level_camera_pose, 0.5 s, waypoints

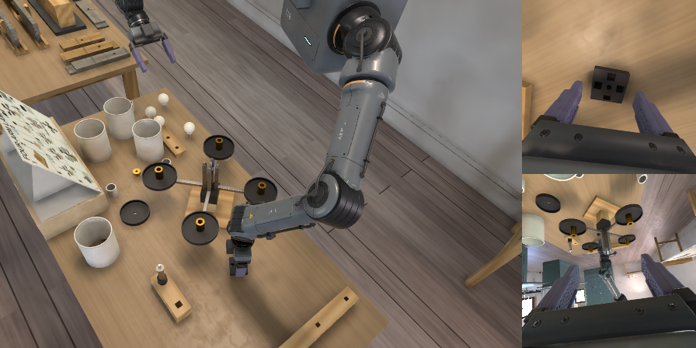R -246 755 1045, 49 62 -61, 79 0 62, 94. L 66 1096 527, 0 100 0, 11 0 -99, 78. Base. Camera 1145, 10 77 63, 99 -12 0
R439689511549562439579500562094 L517774382500600500511500401078 B500500500

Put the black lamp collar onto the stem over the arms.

L517782382500600500511500401078
